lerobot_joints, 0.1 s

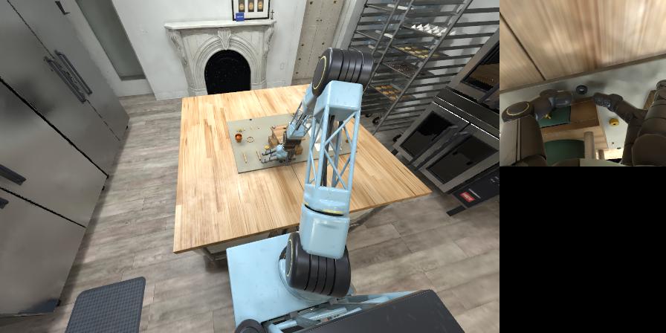R joints 23 46 7 112 -8 6 -85, 714 -195 932, 29 -3 -96, 28 96 5, 32, tips 0 -29 157, 30 124 157, 0 26 160, -30 122 159. Torso joints 647. Base. Camera 15 186 1793, 62 -14 -77, -22 -98 0
{"j1.pos": 23.5, "j2.pos": 45.8, "j3.pos": 6.8, "j4.pos": 111.7, "j5.pos": -8.2, "j6.pos": 6.5, "j7.pos": -84.8, "grip.pos": 21, "thumb_x.pos": 0.0, "thumb_y.pos": -28.5, "thumb_z.pos": 157.5, "index_x.pos": 30.3, "index_y.pos": 124.4, "index_z.pos": 157.0, "middle_x.pos": 0.0, "middle_y.pos": 26.3, "middle_z.pos": 160.3, "ring_x.pos": -30.3, "ring_y.pos": 122.2, "ring_z.pos": 159.2, "t1.pos": 646.9, "forward.pos": 0.0, "left.pos": 0.0, "turn_left.pos": 0.0}

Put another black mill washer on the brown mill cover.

{"j1.pos": 24.2, "j2.pos": 47.5, "j3.pos": 7.3, "j4.pos": 111.5, "j5.pos": -8.5, "j6.pos": 4.9, "j7.pos": -85.0, "grip.pos": 21, "thumb_x.pos": 0.0, "thumb_y.pos": -28.4, "thumb_z.pos": 157.5, "index_x.pos": 30.3, "index_y.pos": 125.2, "index_z.pos": 156.2, "middle_x.pos": 0.0, "middle_y.pos": 26.5, "middle_z.pos": 160.4, "ring_x.pos": -30.3, "ring_y.pos": 125.1, "ring_z.pos": 156.4, "t1.pos": 647.0, "forward.pos": 0.1, "left.pos": 0.0, "turn_left.pos": 0.0}
